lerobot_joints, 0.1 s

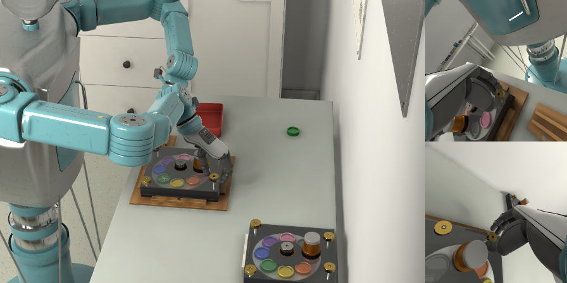R joints 95 14 -103 99 50 -93 117, 520 -48 63, 0 1 -100, 89 -45 0, 27, tips 15 26 124, 24 68 125, 6 68 125. L joints 95 41 -103 116 110 -52 -54, 351 79 60, 1 1 -100, 46 89 1, 16, tips 14 -32 124, 24 -63 125, 6 -62 125. Torso joints 269. Base. Camera 690 -1465 1150, -10 82 -57, 99 12 -1
{"right_j1.pos": 95.5, "right_j2.pos": 13.7, "right_j3.pos": -102.6, "right_j4.pos": 99.4, "right_j5.pos": 50.5, "right_j6.pos": -93.2, "right_j7.pos": 116.6, "right_grip.pos": 28, "right_thumb_x.pos": 15.4, "right_thumb_y.pos": 25.8, "right_thumb_z.pos": 123.8, "right_index_x.pos": 23.7, "right_index_y.pos": 67.6, "right_index_z.pos": 125.0, "right_middle_x.pos": 6.3, "right_middle_y.pos": 67.8, "right_middle_z.pos": 125.0, "left_j1.pos": 95.3, "left_j2.pos": 41.4, "left_j3.pos": -103.5, "left_j4.pos": 116.4, "left_j5.pos": 109.6, "left_j6.pos": -51.9, "left_j7.pos": -54.0, "left_grip.pos": 16, "left_thumb_x.pos": 14.2, "left_thumb_y.pos": -31.7, "left_thumb_z.pos": 123.6, "left_index_x.pos": 23.6, "left_index_y.pos": -63.1, "left_index_z.pos": 124.6, "left_middle_x.pos": 5.7, "left_middle_y.pos": -61.8, "left_middle_z.pos": 124.5, "t1.pos": 268.9, "forward.pos": 0.0, "left.pos": 0.0, "turn_left.pos": 0.0}

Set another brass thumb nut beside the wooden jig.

{"right_j1.pos": 93.5, "right_j2.pos": 6.3, "right_j3.pos": -99.9, "right_j4.pos": 88.2, "right_j5.pos": 57.2, "right_j6.pos": -104.8, "right_j7.pos": 131.3, "right_grip.pos": 29, "right_thumb_x.pos": 15.6, "right_thumb_y.pos": 26.1, "right_thumb_z.pos": 123.8, "right_index_x.pos": 23.7, "right_index_y.pos": 68.5, "right_index_z.pos": 125.0, "right_middle_x.pos": 6.2, "right_middle_y.pos": 67.7, "right_middle_z.pos": 124.9, "left_j1.pos": 98.5, "left_j2.pos": 46.5, "left_j3.pos": -108.1, "left_j4.pos": 125.8, "left_j5.pos": 91.5, "left_j6.pos": -40.1, "left_j7.pos": -21.4, "left_grip.pos": 1, "left_thumb_x.pos": 17.0, "left_thumb_y.pos": -45.0, "left_thumb_z.pos": 119.6, "left_index_x.pos": 22.6, "left_index_y.pos": -57.0, "left_index_z.pos": 122.7, "left_middle_x.pos": 6.0, "left_middle_y.pos": -56.9, "left_middle_z.pos": 122.4, "t1.pos": 267.4, "forward.pos": -0.1, "left.pos": -0.1, "turn_left.pos": 0.0}
